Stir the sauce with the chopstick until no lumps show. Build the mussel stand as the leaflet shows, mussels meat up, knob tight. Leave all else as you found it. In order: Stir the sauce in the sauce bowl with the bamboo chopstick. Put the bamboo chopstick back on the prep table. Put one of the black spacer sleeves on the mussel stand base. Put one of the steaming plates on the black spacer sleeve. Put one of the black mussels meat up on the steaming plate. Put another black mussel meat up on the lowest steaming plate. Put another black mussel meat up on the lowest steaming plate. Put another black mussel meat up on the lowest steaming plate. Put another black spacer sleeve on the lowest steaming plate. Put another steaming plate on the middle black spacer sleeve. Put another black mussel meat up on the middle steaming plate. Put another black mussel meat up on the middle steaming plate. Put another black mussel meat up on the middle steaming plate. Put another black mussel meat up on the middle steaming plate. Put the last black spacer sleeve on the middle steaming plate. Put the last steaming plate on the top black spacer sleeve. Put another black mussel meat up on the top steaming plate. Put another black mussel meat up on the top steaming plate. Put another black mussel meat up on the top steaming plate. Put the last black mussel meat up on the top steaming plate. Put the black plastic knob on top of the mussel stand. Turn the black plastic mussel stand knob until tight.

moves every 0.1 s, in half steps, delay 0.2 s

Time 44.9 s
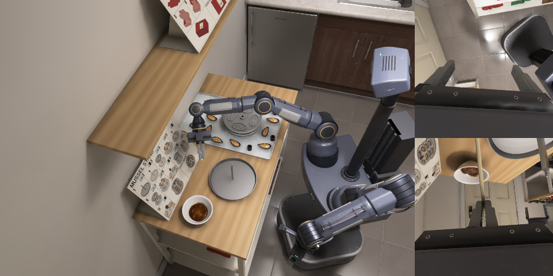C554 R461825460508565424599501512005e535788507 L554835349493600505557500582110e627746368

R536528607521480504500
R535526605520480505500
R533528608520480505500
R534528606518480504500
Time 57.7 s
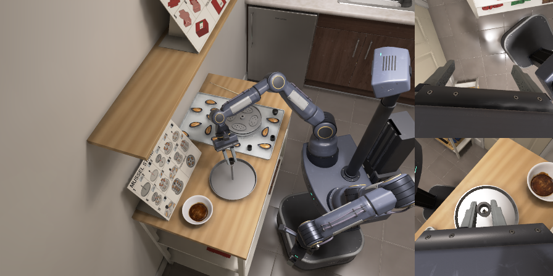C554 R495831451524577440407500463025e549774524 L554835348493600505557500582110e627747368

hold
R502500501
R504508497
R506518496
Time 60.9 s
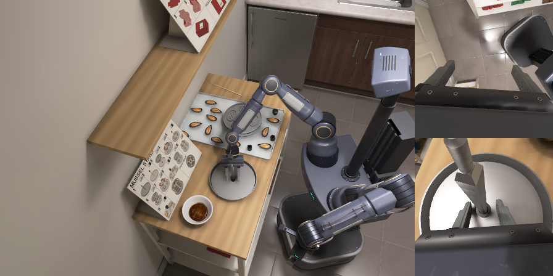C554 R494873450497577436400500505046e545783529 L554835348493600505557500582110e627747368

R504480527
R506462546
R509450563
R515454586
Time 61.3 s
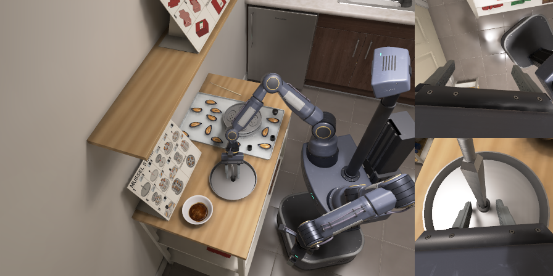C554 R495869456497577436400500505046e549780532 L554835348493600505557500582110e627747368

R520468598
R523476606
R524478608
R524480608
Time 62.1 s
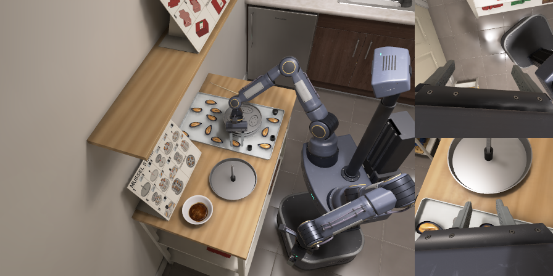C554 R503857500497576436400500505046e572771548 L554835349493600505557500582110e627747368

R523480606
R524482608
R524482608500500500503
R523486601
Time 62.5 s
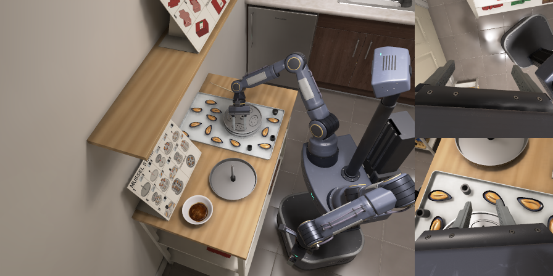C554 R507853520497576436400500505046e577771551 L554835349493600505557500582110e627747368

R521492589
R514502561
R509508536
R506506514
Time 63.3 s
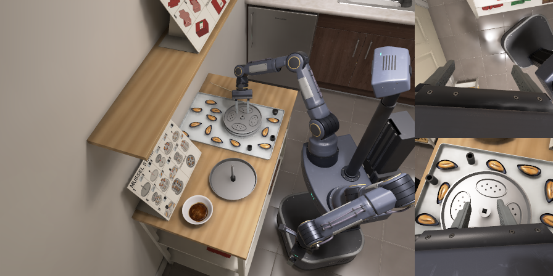C554 R513852544497576436400500505049e581774556 L554835349493600505557500582110e627747368

hold
hold
hold
hold
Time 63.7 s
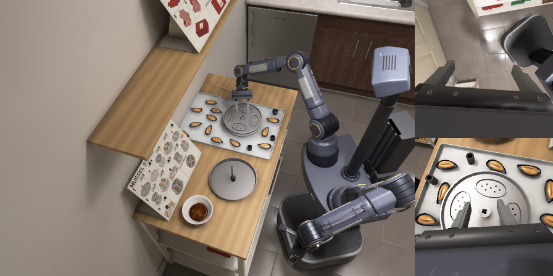C554 R512852544497576436400500505049e581774556 L554835349493600505557500582110e627747368

hold
R502500496
hold
R503498499
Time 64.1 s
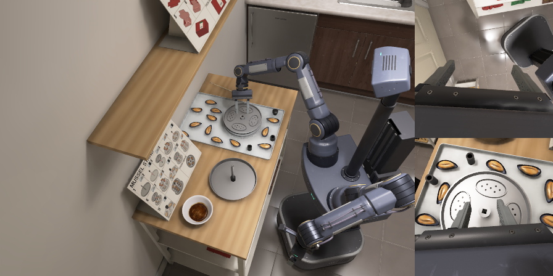C554 R512852544497576436400500505049e581774556 L554835349493600505557500582110e627747368

hold
hold
R503508499
R503520499
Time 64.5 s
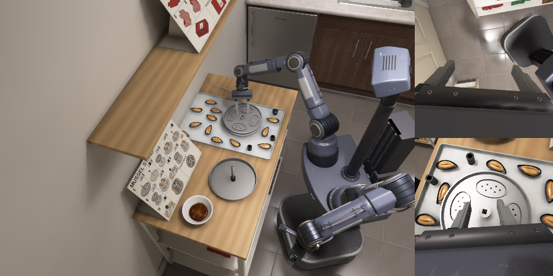C554 R512852544497576436400500505049e581774556 L554835349493600505557500582110e627747368

R502532501
R502538501
R504534500
R503524499
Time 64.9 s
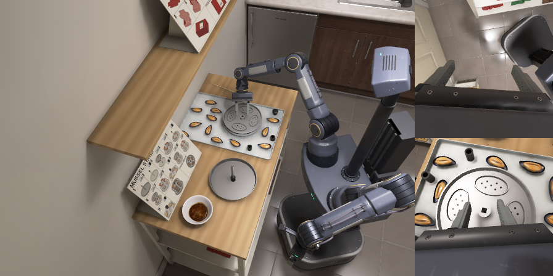C554 R513859544497576435400500505049e579777558 L554835349493600505557500582110e627747368

R503512499
hold
hold
R503498499502498501460
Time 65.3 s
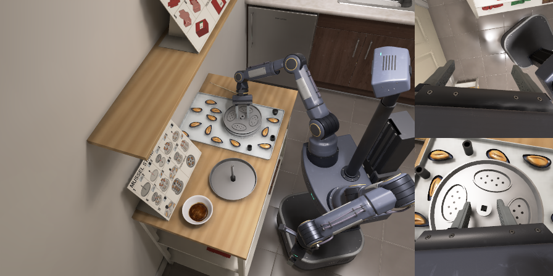C554 R513863544497576435400500505049e579779559 L553835349493600505557500582110e627746368

R501498498500498500460
R501498498500500500460
R500498500500502500460
R502496501500500500468
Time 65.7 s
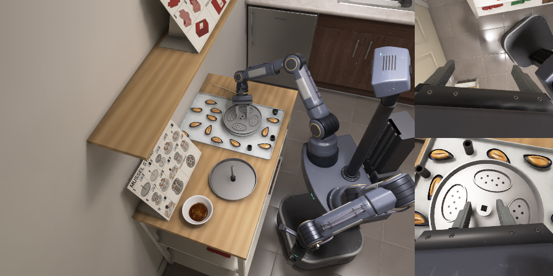C554 R513863544497576436400500504032e579779559 L553835349493600505557500582110e627747368

hold
hold
R503486499
R503472499
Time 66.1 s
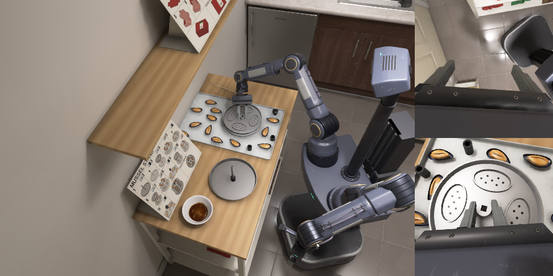C554 R513863544498576436400500504027e578779559 L553835349493600505557500582110e627747368

R501466498
R501466498
R503478499
R503490499
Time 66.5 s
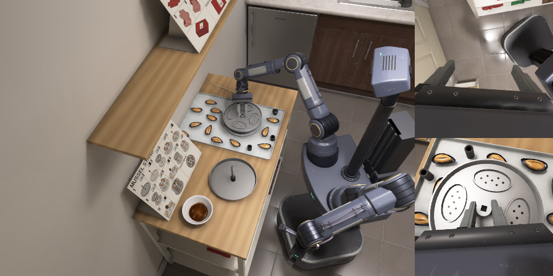C554 R513858544498577436400500504027e579777558 L554835349493600505557500582110e627747368

hold
hold
R503484499
R501468494
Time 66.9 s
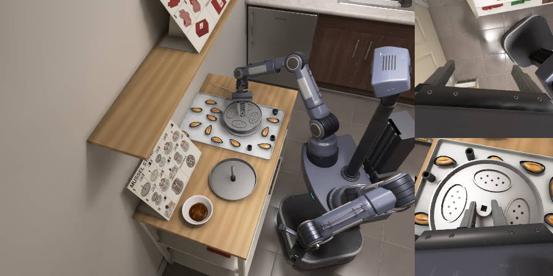C554 R513856544497577436400500504027e580776557 L553835349493600505557500582110e627747368

R497446479500502500500
R494432459
R490432435500502500500
R487442415500502500500
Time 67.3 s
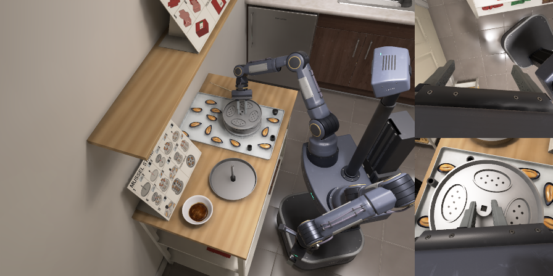C554 R512847540497577436400500505027e582771553 L553835349493600505557500582110e627746368

R483456404499504502500
R482464397
R483472395500502500500
R483476395500502500500
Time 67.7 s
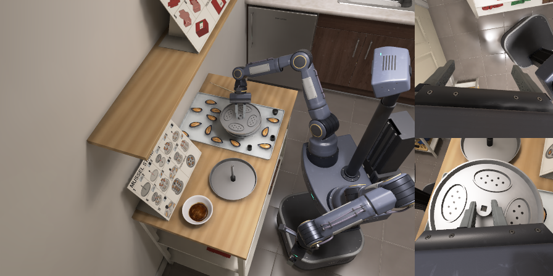C554 R508837520495577436400500507027e583764546 L554835349493600505557500582110e627747368

R482476397
R482474397500502500500
R482476397
R481478399499502502500
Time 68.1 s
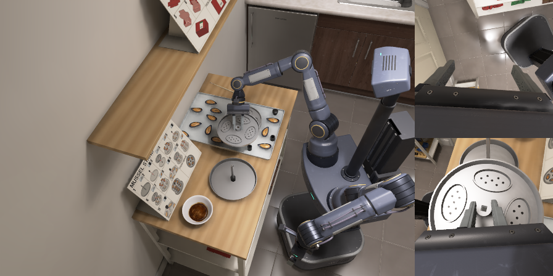C554 R503832497494577436400500509027e580761541 L553835349493600505557500582110e627747368

R482476397497502501500
R482474397497502501500
R481478399500504500500
R480484396
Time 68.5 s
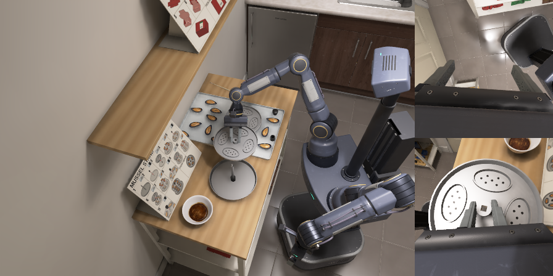C554 R500829477494577436401500510027e576760537 L553835349493600505557500582110e627747368

R482498406499502502500
R487510419499502502500
R493518452
R497520479
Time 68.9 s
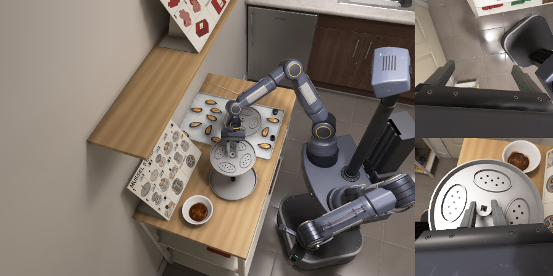C554 R495828454492577437401500512027e565762529 L553835348493600505557500582110e627747368

R502514496
hold
hold
R501496503
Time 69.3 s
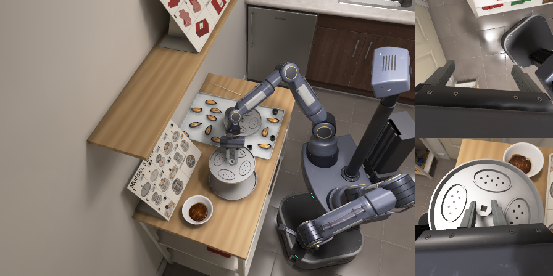C554 R494831451492577436401500513027e563763528 L554835349493600505557500582110e627747368

R501498503
R502504501500502500500
R502512501
R502516501
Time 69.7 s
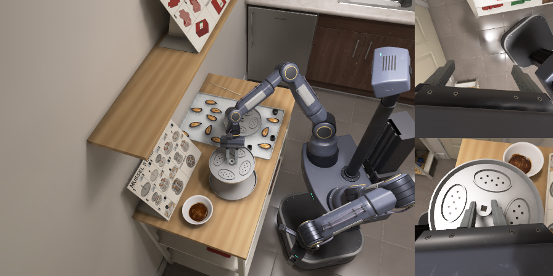C554 R494832451491577437401500513027e563764528 L554835349493600505557500582110e627747368

R502516501
R504516502
R504516502
R502516501
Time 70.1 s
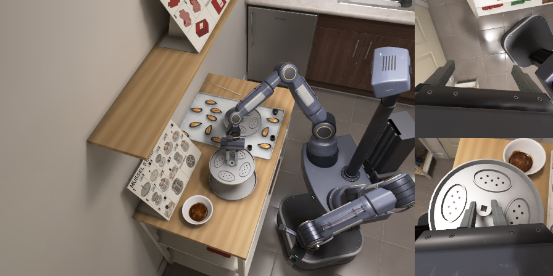C554 R494836451491577437401500513027e561765529 L553835348493600505557500582110e627747368

R502512501
R502506501
R503502499
hold
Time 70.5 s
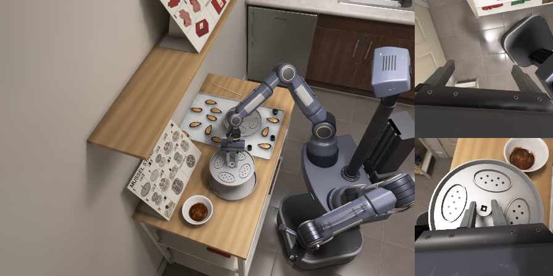C554 R494839451491577437401500513027e560766529 L554835349493600505557500582110e627746368

hold
R503508499
R503524499
R503546499
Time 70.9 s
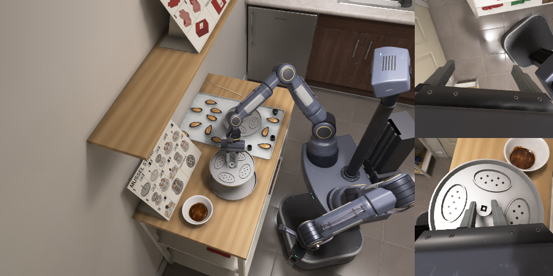C554 R494840451491577437401500513027e560766529 L554835349493600505557500582110e627746368

R503562499
R503570499
R503570499
R503560499
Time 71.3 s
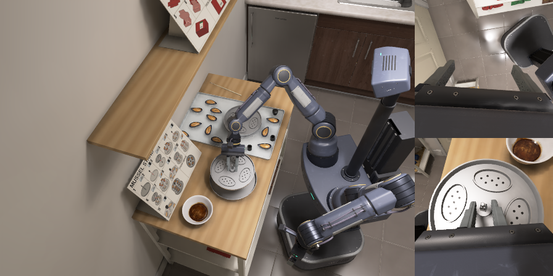C554 R494853451491577437401500514027e555771530 L554835349493600505557500582110e627747368

R503544499
R503530499
R503520499500500500521
R503510499
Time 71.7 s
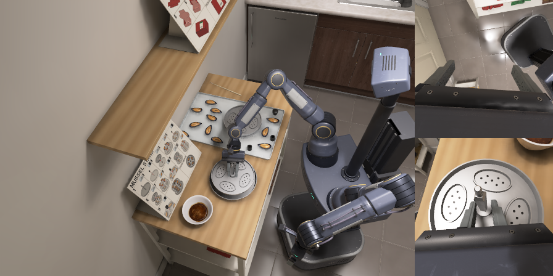C554 R494864451491577437401500513027e550777531 L553835349493600505557500582110e627747368

hold
hold
hold
hold
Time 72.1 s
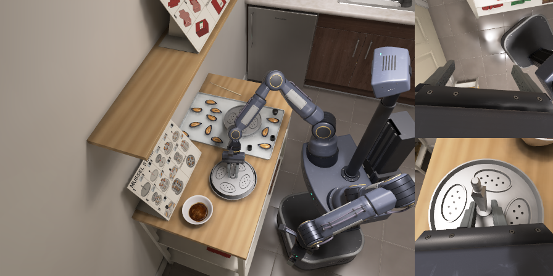C554 R494866451491577437401500513031e550778531 L554835349493600505557500582110e627746368

hold
hold
hold
hold
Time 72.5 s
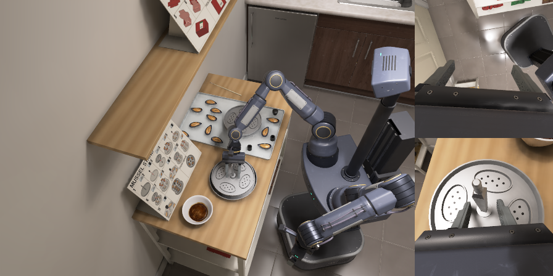C554 R494866451491577437401500513048e550778531 L554835348493600505557500582110e627746368

R501498503
hold
hold
hold
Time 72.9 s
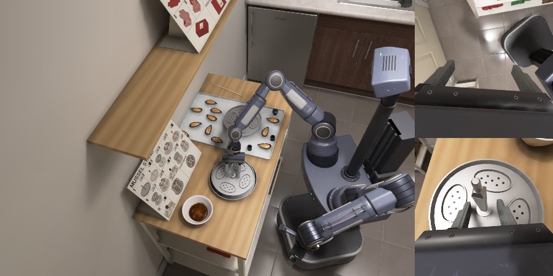C554 R494866451491577437401500513048e550778531 L554835348493600505557500582110e627747368

R502492510
R504484522
R505468538502500501500
R503456553504500500500
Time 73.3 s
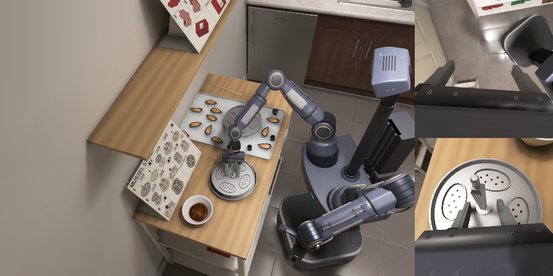C554 R494864453491577437401500514048e551777532 L553835348493600505557500582110e627747368

R487468570513504497500
R469488585520506496500
R459500591525506495500
R457506595527506496500
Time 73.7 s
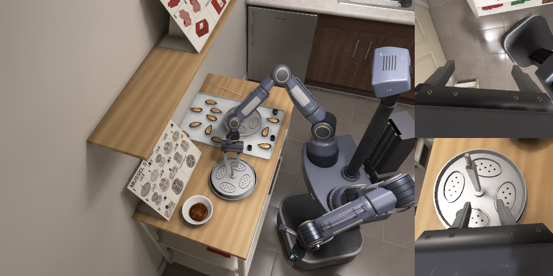C554 R492858466491581442401500516048e557772534 L554835349493600505557500582110e627746368

R457508599527508496500
R457506599525508495500
R455506598525506495500
R457508595525506495503
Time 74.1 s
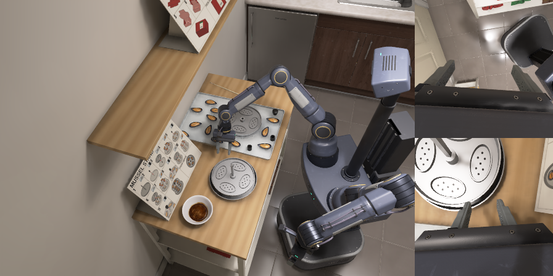C554 R483859487491591459402500520048e556772532 L554835349493600505557500582110e627747368

R458506597525506495500
R457504599525508495504
R457506599525508495500
R459508596526508493500
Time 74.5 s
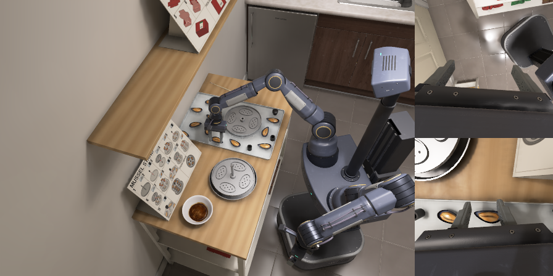C554 R473861508494597477403500525049e550776530 L554835349493600505557500582110e627747368

R465512588523506494500
R471514571521504495500
R480514548515504496500
R490514524509502500500
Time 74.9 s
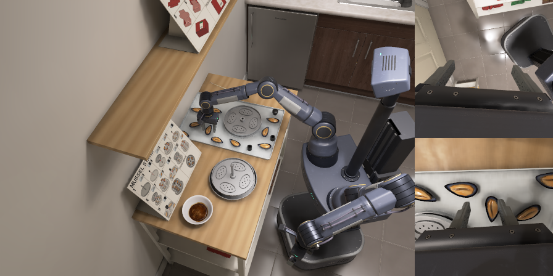C554 R464863528499600494405501530052e542786528 L553835349493600505557500582110e627747368

R498508513
hold
R501498498500500500500
hold
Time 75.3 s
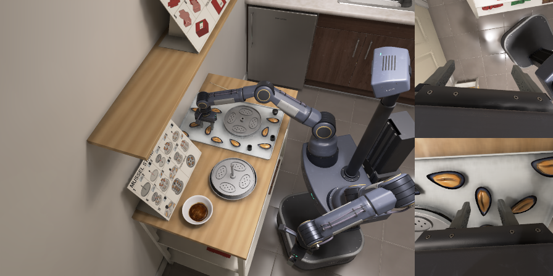C554 R462866533500600500405500531052e539791526 L554835349493600505557500582110e627746368

hold
hold
hold
hold
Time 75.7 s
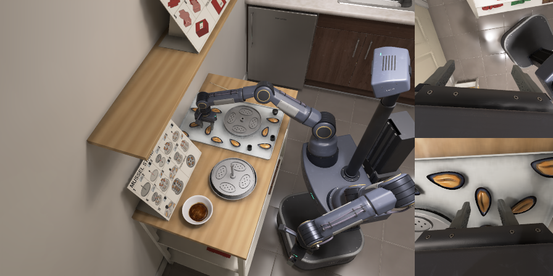C554 R462866533500600500405500531052e539792526 L554835349493600505557500582110e627747368

R503498499
hold
hold
R502508501500502500500
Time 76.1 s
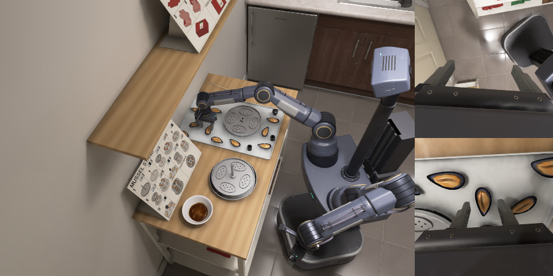C554 R462866533500600500405500531052e539791526 L554835349493600505557500582110e627747368

R504518502
R504530502
R504536502
R503532499
